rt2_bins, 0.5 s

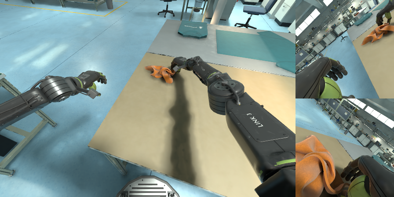R 782 -176 823, 32 12 -94, 89 31 34, 26, tips 15 27 125, 21 67 126, 4 67 125, -13 68 122, -27 70 109. L 519 224 918, 33 -8 -94, -91 24 -34, 50, tips 15 -15 125, 21 -79 125, 4 -80 126, -13 -80 121, -27 -82 109. Base. Head 0 50. Camera 100 1 1339, 64 0 -77, 0 -100 0

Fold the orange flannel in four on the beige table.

0 127 128 126 128 128 128 255 129 143 123 128 119 125 128 123 127 128 122 128 128 123 128 128 127 128 128 128 128 123 128 128 128 128 128 128 128 128 128 128 128 128 128 128 128 128 128 128 128 128
